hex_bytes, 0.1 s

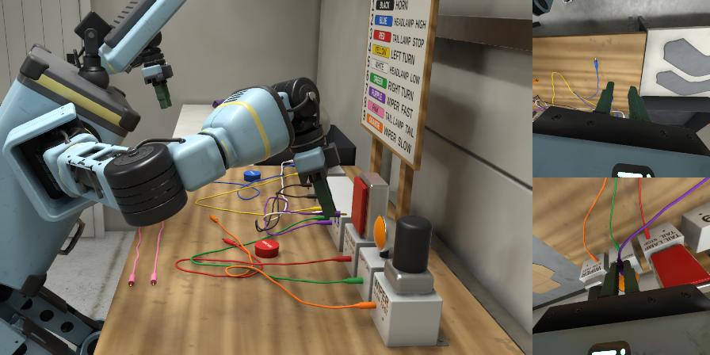R 124 349 948, 35 94 -4, 16 -2 99, 10. L -305 302 1724, 26 96 -5, 18 0 98, 26. Base. Camera 519, 1 30 96, 100 -3 0

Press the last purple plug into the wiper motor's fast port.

800800800800800800FF2800800800800800800C33800800800
